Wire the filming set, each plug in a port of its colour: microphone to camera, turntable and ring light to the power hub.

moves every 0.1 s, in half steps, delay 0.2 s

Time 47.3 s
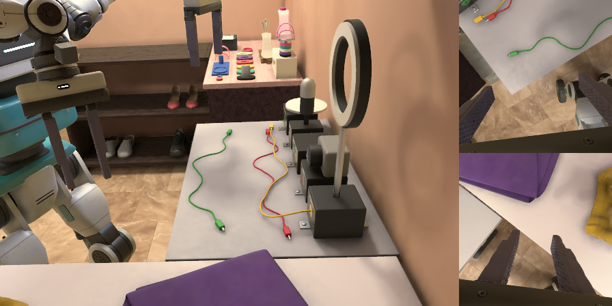C527 R437579387515595473412500452048e369502360 L483562519500600500457500410128e438497580

R490562427482536495500
R492546445485528495500
R496530463490518498500
R498516480494508500500
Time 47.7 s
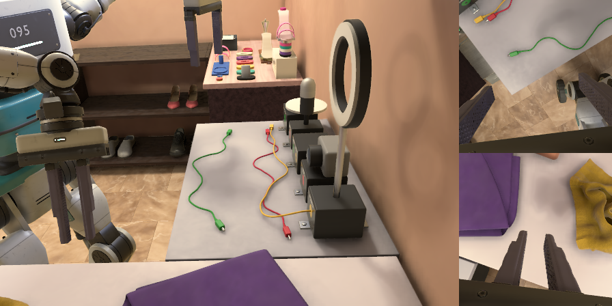C527 R435594369508589456402500481026e371509358 L483562519500600500457500410128e438497580

hold
hold
R500498500500500500500
R500500500
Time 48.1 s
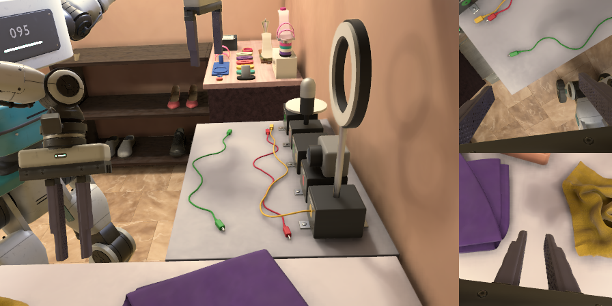C527 R434599364505587450401500489026e373511358 L483562519500600500457500410128e438497580

hold
L500502500
L504504499499498499500
L507508499494496497500
L509514497493494496500
L512516495492494494500e494506511
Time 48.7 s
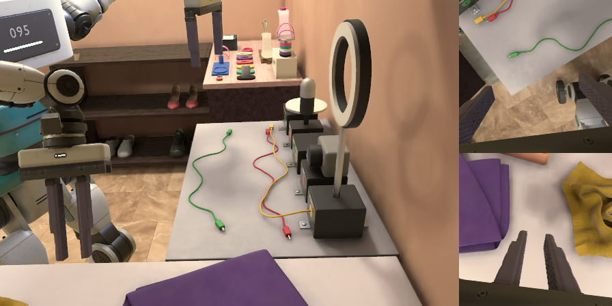C527 R434599364505587450401500490026e373511359 L483562519501600499458499409128e438497580

L514520492489492494500e491506514
L517524492486490494500e491514517
L520526489483490491500e489520521
L520528487481488491500e488522522
